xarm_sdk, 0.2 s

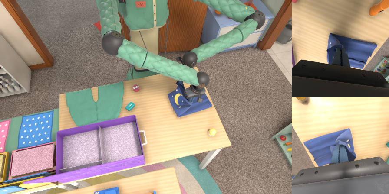R 795 148 934, 1 -16 -99, 10 -98 16, 2. L 642 132 936, 1 -15 -99, -10 98 -15, 3. Base. Camera 1386 -185 2048, -52 5 -85, 18 98 -5
right.set_servo_cartesian([795.5, 148.3, 933.7, 171.0, 0.1, 5.8])
right.set_gripper_position(19)
left.set_servo_cartesian([641.8, 131.7, 935.5, -171.2, -0.1, -174.2])
left.set_gripper_position(20)
base.move(0.0, 0.0, 0.0)

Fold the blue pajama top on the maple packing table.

right.set_servo_cartesian([791.5, 179.4, 922.9, 169.9, -0.1, 5.8])
right.set_gripper_position(22)
left.set_servo_cartesian([637.8, 162.9, 924.0, -170.1, -0.3, -174.2])
left.set_gripper_position(0)
base.move(0.1, 0.0, 0.0)
